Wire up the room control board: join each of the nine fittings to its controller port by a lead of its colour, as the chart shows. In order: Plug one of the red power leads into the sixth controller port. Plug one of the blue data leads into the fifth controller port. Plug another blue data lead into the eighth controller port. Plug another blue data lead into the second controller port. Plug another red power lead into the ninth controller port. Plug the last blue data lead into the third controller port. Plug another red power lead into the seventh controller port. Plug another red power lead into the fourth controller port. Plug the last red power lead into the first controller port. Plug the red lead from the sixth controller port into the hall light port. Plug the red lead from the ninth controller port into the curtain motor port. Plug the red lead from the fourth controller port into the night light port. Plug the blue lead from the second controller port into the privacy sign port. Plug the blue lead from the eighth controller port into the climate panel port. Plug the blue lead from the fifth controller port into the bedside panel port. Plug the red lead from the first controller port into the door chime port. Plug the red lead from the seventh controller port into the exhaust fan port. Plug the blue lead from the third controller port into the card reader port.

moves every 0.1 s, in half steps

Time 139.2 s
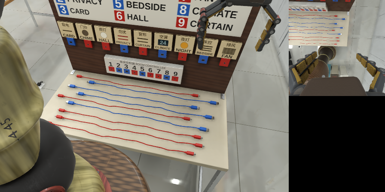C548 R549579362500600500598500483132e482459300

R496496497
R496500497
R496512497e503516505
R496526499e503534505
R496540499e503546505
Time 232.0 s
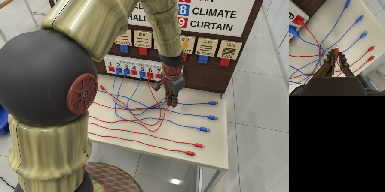C548 R526677398510599506557499418012e491522341

R461484557500462502500
R461484557500462502500
R461486557502462500500
R464490556502462500500
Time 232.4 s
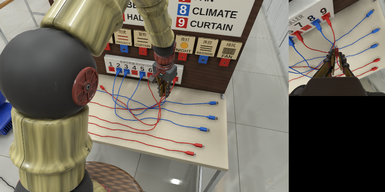C548 R517675413508599509580499440012e487523346

R466496556502462500500
R468504557500462502500
R470512557500464502500
R478516557502468500500
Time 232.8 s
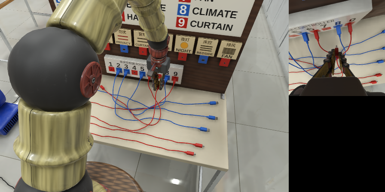C548 R510677425504599510593499463012e485528352

R485520554502474500500
R492516549502482500500
R497510542502488500500
R502504529
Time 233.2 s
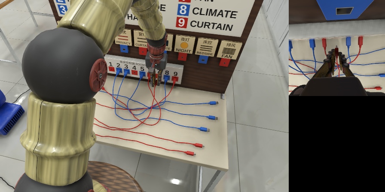C548 R509680435503599510597500475012e484535359

R505502517
hold
R502496500
R500496498
hold
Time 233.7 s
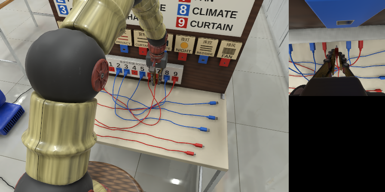C548 R509681437503599511597500475012e485536360

hold
hold
hold
R501496496
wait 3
R500496500500498500500
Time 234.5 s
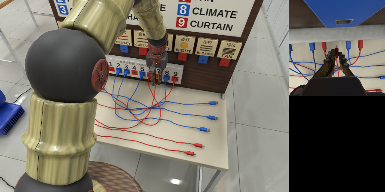C548 R510681437503599511597500475012e485536360

R501496504
R502496509500498500500
R502496511
R502496511
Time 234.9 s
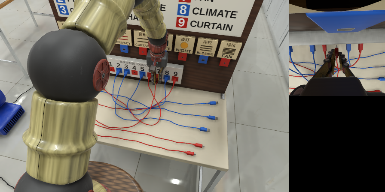C548 R510681439503599511597500477012e485538361

R502496509
R503498507
R504496509502500500500
R504494509502500498500
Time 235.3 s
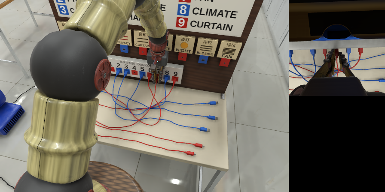C548 R510681441503599511597500477012e485539362

R504494511504500499500
R505492515
R506490518504500499500
R506490520
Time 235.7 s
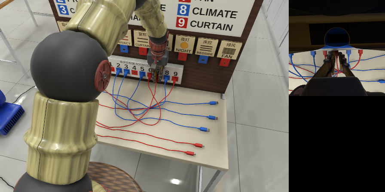C548 R511681442503599511597500477012e486540362

R508488522507500497500
hold
R506488518
R504490511
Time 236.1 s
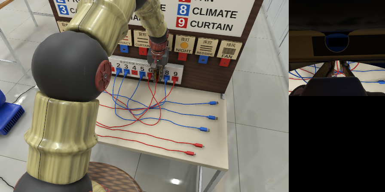C548 R511681443503599511597500477012e486540363

R503492507504500499500
R502494502502500500500
R500496498500500500500
R499498494498500500500
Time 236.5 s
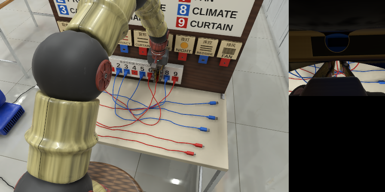C548 R511681443503599511597500477012e486540363

R498498491
R498498491498500502500
hold
hold
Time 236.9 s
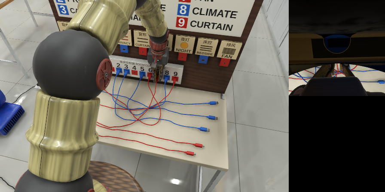C548 R511681443503599511597500477012e486540363

R499496496500500500500
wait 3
R499496496500500500510
R499496496500500500509
hold
hold
